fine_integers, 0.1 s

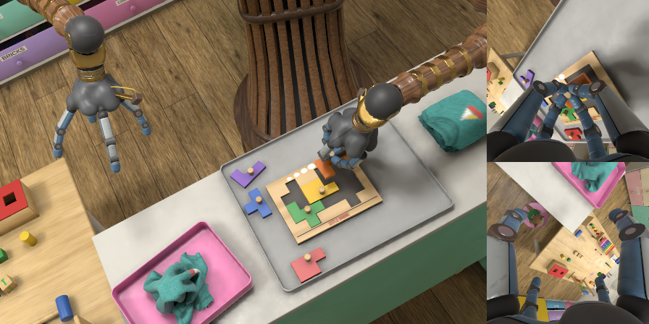R 610 -516 1097, 36 -19 -91, 33 -89 32, 195, tips 0 -110 179, 109 0 179, 0 109 179, -109 0 179. L 627 39 904, -12 -40 -91, -47 83 -30, 11, tips 0 16 178, 15 1 178, 0 -15 179, -17 0 177. Camera 1368 -42 2202, -50 -10 -86, 7 98 -16
60981,-51577,109741,27814,5696,4680,19540,0,-10964,17891,10940,2,17898,2,10946,17896,-10940,3,17898,62674,3942,90387,6716,-27925,5412,1136,0,1558,17802,1491,76,17758,-45,-1538,17863,-1666,21,17712

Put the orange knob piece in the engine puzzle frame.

60971,-51569,109759,27809,5694,4678,19540,0,-10955,17894,10935,2,17900,2,10935,17900,-10935,3,17900,62223,3844,90113,5729,-27952,5220,0,0,160,17002,-395,34,16576,255,562,16563,2,106,16746
